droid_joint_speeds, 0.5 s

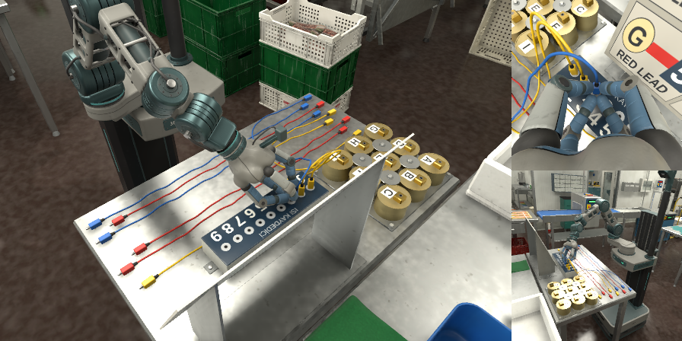R joints 77 -78 31 101 -28 13 106, 622 -2 77, 49 46 -74, 13 -88 -46, 12, tips 0 -20 156, 19 0 156, 0 12 154, -11 0 153. Torso joints 560. Base. Camera 1009 -427 717, -53 46 -71, 66 75 -1

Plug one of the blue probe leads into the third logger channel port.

[-0.09, 0.03, -0.03, -0.04, 0.11, 0.19, 0.04, 1.00, -0.002, 0.005, -0.001, -0.006, 0.000, -0.003, 0.000, -0.005, -0.004, 0.005, 0.000, -0.004, 0.000, 0.000, 0.000, 0.000]
